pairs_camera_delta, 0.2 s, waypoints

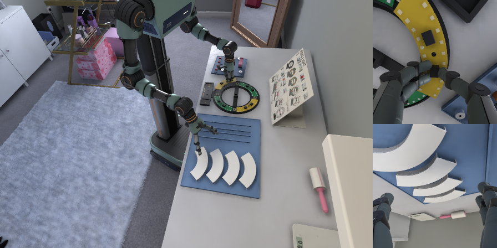R 108 92 1192, 51 75 41, 58 -66 48, 126, tips 0 -75 146, 12 74 147, -12 74 147. L 285 -311 1600, 8 64 76, -36 -70 62, 9, tips 0 13 145, 12 -13 146, -12 -13 146. Base. Camera 1121, -8 -63 -77

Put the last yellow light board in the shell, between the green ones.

R: position x=+0 y=+0 z=+0 index index_x=+0 index_y=+0 index_z=+0 middle middle_x=+0 middle_y=+0 middle_z=+0 | L: position x=-1 y=+2 z=+3 rotation rx=+0.0 ry=-0.4 rz=-0.4 grip=-9 thumb thumb_x=+0 thumb_y=-9 thumb_z=-4 index index_x=+0 index_y=+7 index_z=-3 middle middle_x=+0 middle_y=+8 middle_z=-3 | base forward=+0 left=+0 turn_left=+0.0
